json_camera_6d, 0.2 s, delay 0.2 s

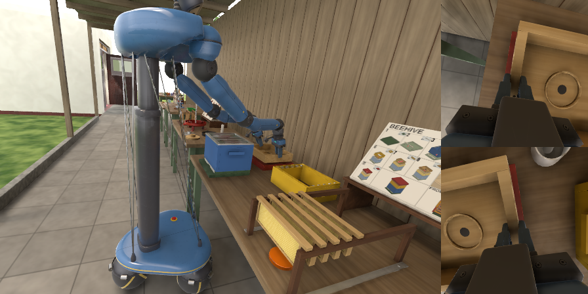R 405 57 1418, 13 92 37, 35 30 -89, 18. L 319 -22 1639, 35 83 42, 35 30 -89, 18. Base. Camera 1227, 9 -95 -29
{"right": {"position": [0.405, 0.057, 1.418], "rotation": [0.926, -0.248, 0.285, 0.353, 0.300, -0.886], "gripper": 0.018}, "left": {"position": [0.319, -0.022, 1.639], "rotation": [0.867, -0.463, 0.185, 0.351, 0.302, -0.886], "gripper": 0.018}, "base": [0.000, 0.000, 0.000]}

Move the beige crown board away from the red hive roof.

{"right": {"position": [0.396, 0.013, 1.367], "rotation": [0.946, -0.231, 0.227, 0.291, 0.301, -0.908], "gripper": 0.000}, "left": {"position": [0.325, -0.066, 1.594], "rotation": [0.885, -0.446, 0.134, 0.290, 0.303, -0.908], "gripper": 0.000}, "base": [0.000, 0.000, 0.000]}
